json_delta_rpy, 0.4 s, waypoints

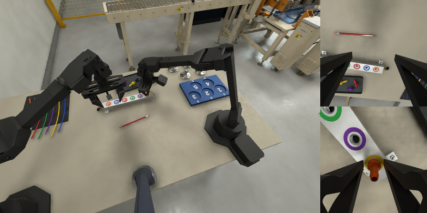R 415 -170 45, -1 -1 -100, 79 -61 0, 31. L 290 23 211, 1 4 -100, -6 100 4, 66. Camera -94 -29 657, 52 -23 -82, -40 -92 0

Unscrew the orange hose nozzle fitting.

{"right": {"position": {"x": 0.5, "y": -0.6, "z": -1.0}, "rotation": {"roll": -0.1, "pitch": -0.2, "yaw": 0.0}, "grip": 0.24}}
